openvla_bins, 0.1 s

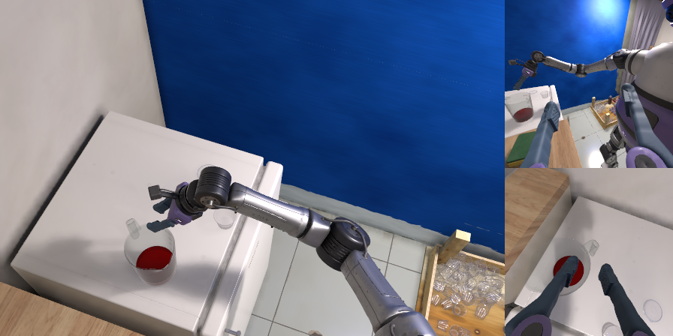R -222 115 1197, -67 35 65, 17 -78 60, 35. L -167 486 775, 70 -55 46, 70 41 -58, 100. Camera 1271, 3 -54 -84

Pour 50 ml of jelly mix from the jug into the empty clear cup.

127 129 130 129 128 127 90 128 128 128 128 128 128 255
